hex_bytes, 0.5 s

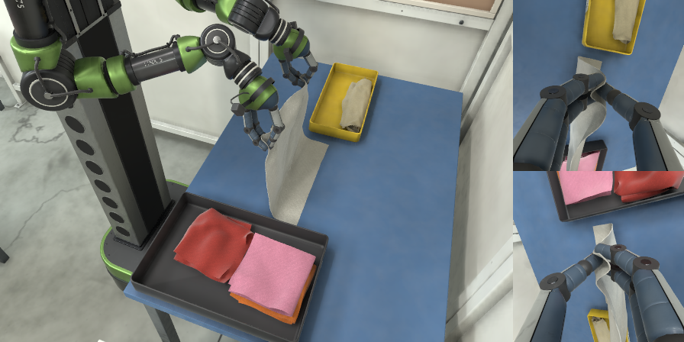R 26 660 660, 20 93 -31, -85 33 42, 0, tips 0 -3 146, 12 4 146, -12 5 148. L 124 660 895, 36 93 9, 91 -33 -25, 0, tips 0 5 145, 12 -2 146, -12 -4 148. Base. Camera 892, 0 75 66, 100 0 0

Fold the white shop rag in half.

809A8B89176D7FD7E7FFB80080080080080080080080080083257F89489680381BFFF800800800800800800800800800800800800
